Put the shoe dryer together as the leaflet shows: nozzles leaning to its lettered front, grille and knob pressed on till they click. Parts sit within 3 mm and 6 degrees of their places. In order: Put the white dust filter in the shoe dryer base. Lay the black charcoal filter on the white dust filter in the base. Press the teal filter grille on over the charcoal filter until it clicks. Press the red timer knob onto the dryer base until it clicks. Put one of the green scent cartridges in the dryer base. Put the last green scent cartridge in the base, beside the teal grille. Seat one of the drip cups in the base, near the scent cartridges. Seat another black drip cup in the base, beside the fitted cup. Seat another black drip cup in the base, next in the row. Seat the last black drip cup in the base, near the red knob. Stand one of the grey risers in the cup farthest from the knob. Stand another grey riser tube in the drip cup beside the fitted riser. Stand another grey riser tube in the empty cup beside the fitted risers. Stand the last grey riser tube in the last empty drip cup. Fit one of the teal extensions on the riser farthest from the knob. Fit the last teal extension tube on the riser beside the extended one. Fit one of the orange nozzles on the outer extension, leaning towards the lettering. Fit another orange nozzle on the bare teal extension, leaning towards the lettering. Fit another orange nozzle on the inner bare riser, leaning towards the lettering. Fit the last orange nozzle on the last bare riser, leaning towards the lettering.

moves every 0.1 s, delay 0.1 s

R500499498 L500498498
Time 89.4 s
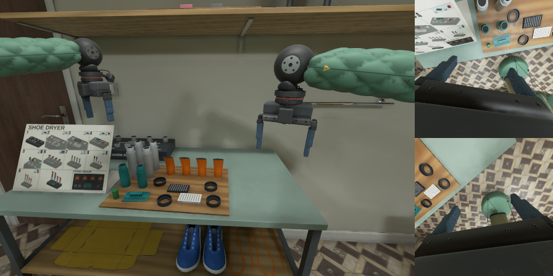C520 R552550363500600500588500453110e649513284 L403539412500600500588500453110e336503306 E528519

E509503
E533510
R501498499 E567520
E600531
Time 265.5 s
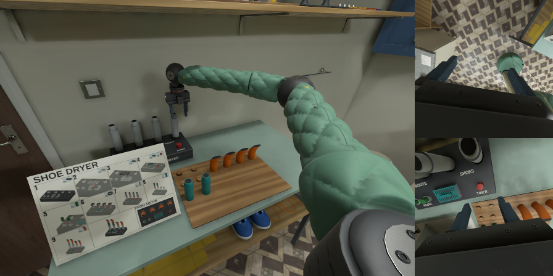C533 R468604456499600502591500543059e581551396 L291534226500600500582500557110e355499117 E465533

R528512444501500501500e541506487
R528513445501500501500e539505486
R529514444501500501500e538506485
R530516445501500501500e533508485
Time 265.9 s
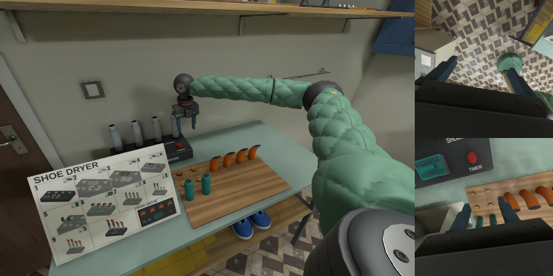C533 R480610429498600505591500543059e605554388 L290535226501600500582500557110e354499117 E465533

R529517445501500501500e533508484
R527519447501500501500e530506484
R526520448
R524521455500500501500
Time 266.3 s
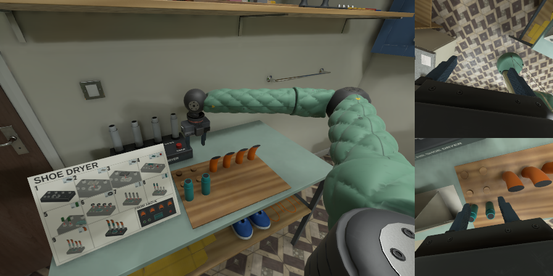C533 R492618406496600508591500543059e620556380 L290535226500600500582500557110e354499118 E465533

R520522463
R515524472500500500500
R510523482
R506519490
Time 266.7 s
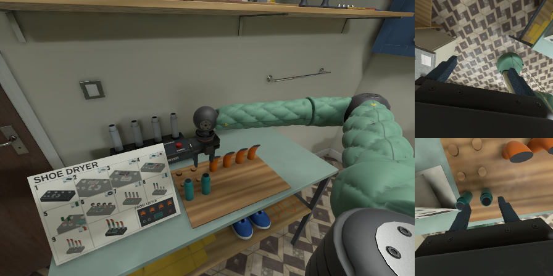C533 R498627392496600509591500542059e626560376 L290534226500600500582500557110e354499119 E465533

R503513496
R501507499
hold
hold
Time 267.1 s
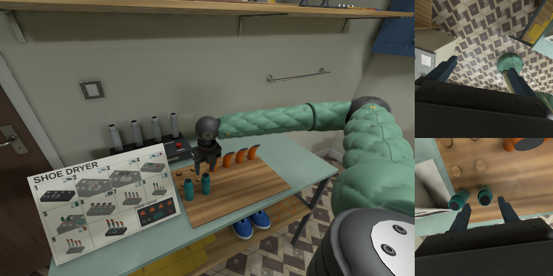C533 R499633390496600509591500543059e626561375 L290535226500600500582500557110e354499118 E465533

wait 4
R501499500
hold
hold
R502506500
R503515501
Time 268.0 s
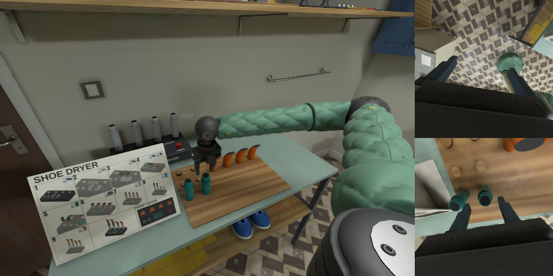C533 R499633390496600509591500543059e626561376 L290535226500600500582500557110e354499118 E465533

R502526501
R502532500e492506505
R502532500
R501528499
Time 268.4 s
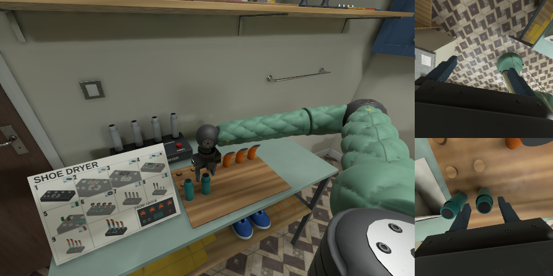C533 R500643391496600508591500542059e625563376 L290534226500600500582500557110e354499119 E465533

R501522499
R502517500
R501512500
R501507499
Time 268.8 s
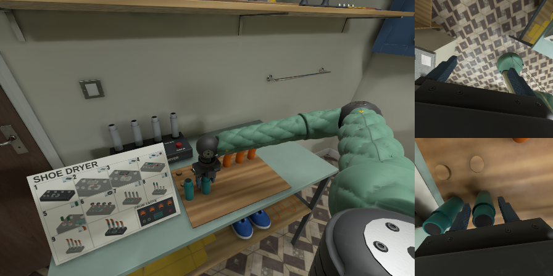C533 R500654391496600508591500542059e623566377 L290534226500600500582500557110e354499118 E465533

R501503499
hold
hold
R501499500501500500470
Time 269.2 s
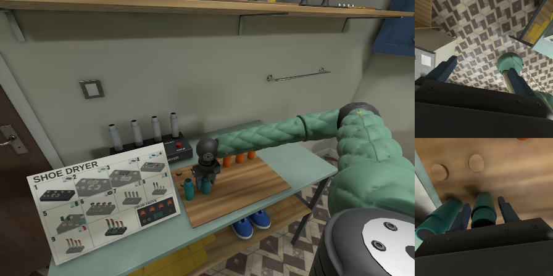C533 R500655391496600509591500542059e623566377 L290534226500600500582500557110e354499118 E465533

hold
hold
hold
hold
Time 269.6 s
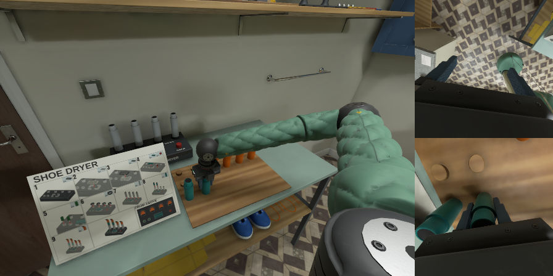C533 R500655391496599509591500542040e623566377 L290534226500600500582500557110e354499118 E465533

hold
R502496500
R502492500
R501488499
R501485499
R501476500
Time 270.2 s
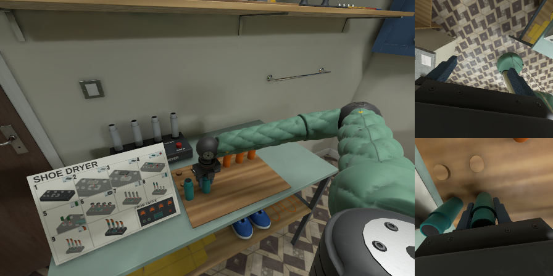C533 R500652391496599509591500543040e624565377 L290534226500600500582500557110e354499118 E465533

R501465501
R500451500e503486499
R499441500e501482500 Le497495504
R495434503e497481504
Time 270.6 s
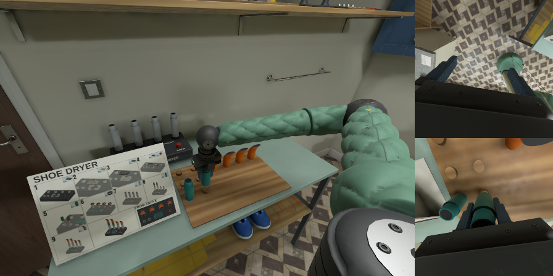C533 R499636391496599510590500543040e626561375 L290535226500600500582500557110e354499118 E465533

R491436505e490485507
R485435508e481484512
R479439511e475482516 Le496501504
R471442514e466481520
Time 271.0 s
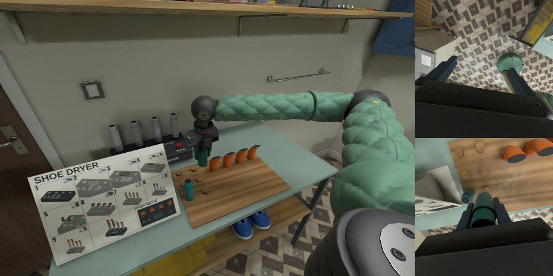C533 R495612393496599510591500542040e623556378 L290535226500600500582500557110e354499119 E465533

R465449517e459481522
R458455521
R453463524
R447472526
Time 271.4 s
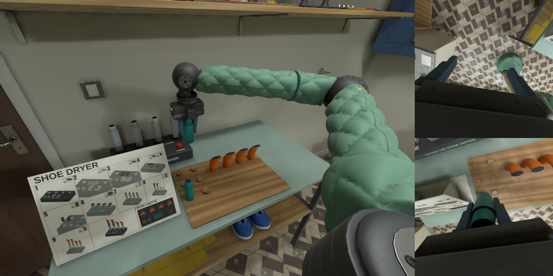C533 R480589401496600509591500542040e608547386 L290535226500600500582500557110e354499118 E465533

R445479527e440487520
R444487527e440489517
R442491528e436493515
R442496529e434498513
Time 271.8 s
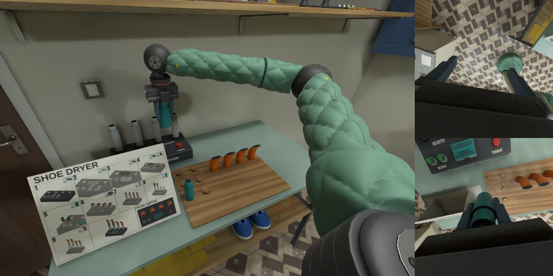C533 R457579412496600509591500542040e584541395 L290535226500600500582500557110e354499118 E465533

R442500529e435498509
R441502530
R442503530
R442503529
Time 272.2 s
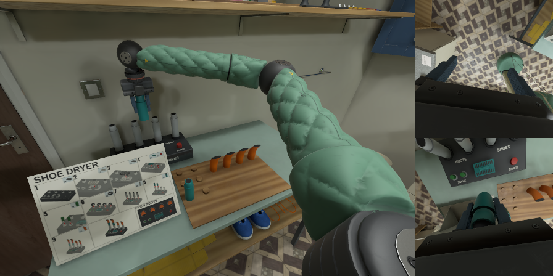C533 R428579427497600508591499543040e550538399 L291534226500600500582500557110e355499118 E465533

R443504529501500501500
R443506529
R445509528
R450512525
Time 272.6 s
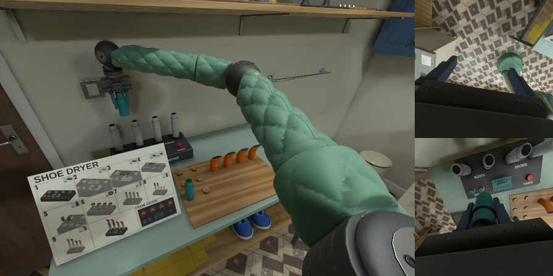C533 R406581438497600508591500543040e530539398 L291534226500600500582500557110e355499117 E465533

R457515522
R470517517
R480519512
R492518507
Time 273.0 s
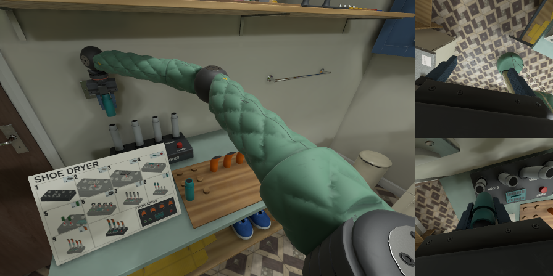C533 R386588448496600508591500542040e504543392 L292535226500600500582500557110e356499117 E465533

R499514503
R503508501
hold
hold
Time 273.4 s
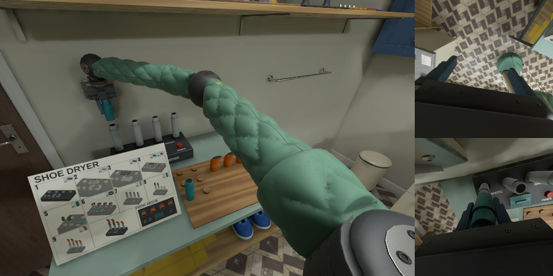C533 R384593449496600509591500542040e503545392 L292534226500600500582500557110e356499117 E465533

hold
R500506499
R500513498
R500515498
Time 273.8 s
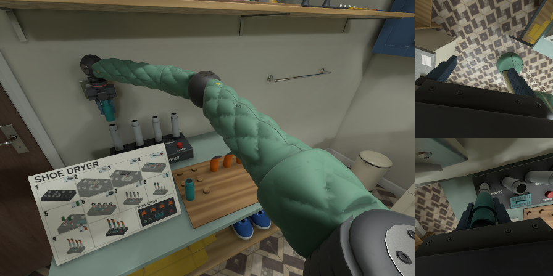C533 R384594449496600509591500542040e503546392 L291535226500600500582500557110e356499117 E465533

R501511499
R502510499
R502510499
R502510499
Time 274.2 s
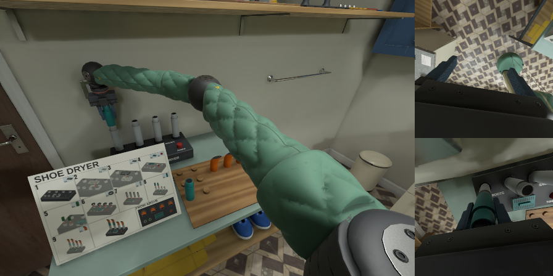C533 R383601449496600509591500542040e503550392 L292534226500600500582500557110e356499117 E465533

R502509499
R502509500
R502507500
R502504500
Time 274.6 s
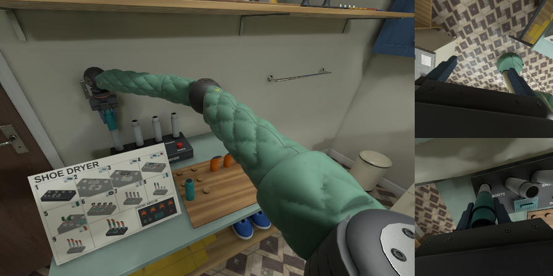C533 R383605449496600509591500543040e503551392 L292534226500600500582500557110e356499117 E465533

hold
hold
hold
R501500500499500500513
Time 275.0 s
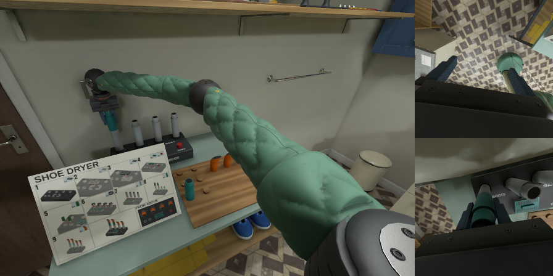C533 R383606449496599509591500543040e503552393 L291534226500600500582500557110e356499117 E465533

hold
R502500499
hold
R502496499
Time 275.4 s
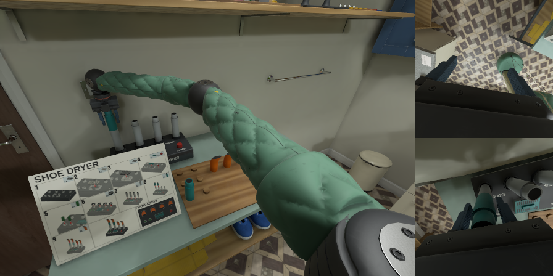C533 R383607449496600508591500543053e503552392 L291535226500600500582500557110e356499117 E465533

R502487499
R502476499
R502464499
R502457499
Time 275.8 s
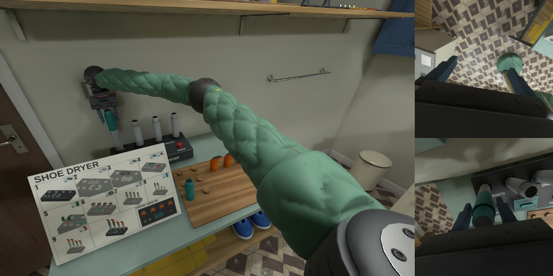C533 R384600449496600508591500543053e503548392 L292534226500600500582500557110e356499117 E465533

R506459497e490482495
R512464493500500500506e501482498
R527475484
R542483474
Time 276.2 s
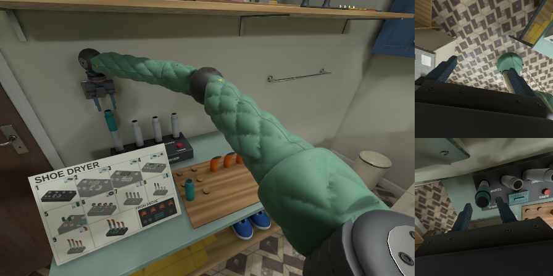C533 R387585447496600509590500543060e510540394 L292535226500600500582500557110e356499117 E465533

R553490468
R557495464
R557499463
R557502462
